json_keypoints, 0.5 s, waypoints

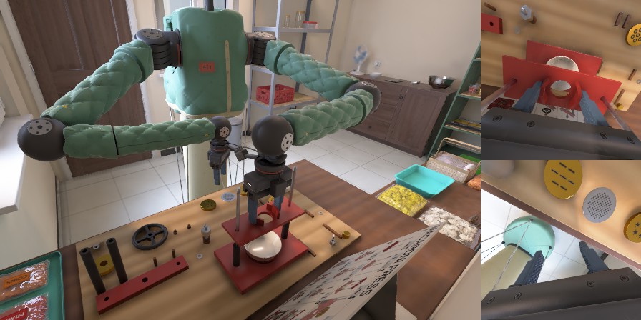R 428 -73 39, 0 1 -100, 81 -58 0, 68. L 802 -68 162, 1 0 -100, -22 97 0, 69. Base. Camera 1212 -306 571, -81 33 -49, 36 93 3
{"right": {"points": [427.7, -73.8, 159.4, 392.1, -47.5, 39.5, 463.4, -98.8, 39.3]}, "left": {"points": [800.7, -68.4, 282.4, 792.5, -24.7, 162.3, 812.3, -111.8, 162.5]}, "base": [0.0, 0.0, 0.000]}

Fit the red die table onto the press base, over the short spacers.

{"right": {"points": [427.6, -73.9, 159.3, 392.0, -47.6, 39.4, 463.3, -98.9, 39.2]}, "left": {"points": [799.8, -68.1, 240.3, 792.9, -29.2, 120.2, 810.4, -106.6, 120.4]}, "base": [0.0, 0.5, 0.000]}
